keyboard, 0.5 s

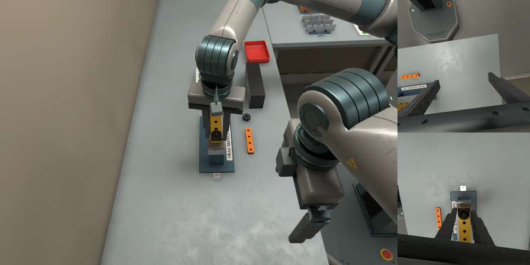R 18 587 441, 0 100 0, -98 0 20, 36. L 146 483 201, 0 100 0, -1 0 -100, 128. Base. Camera 729, -4 79 61, 100 5 0

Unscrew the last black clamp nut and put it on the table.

R> e62
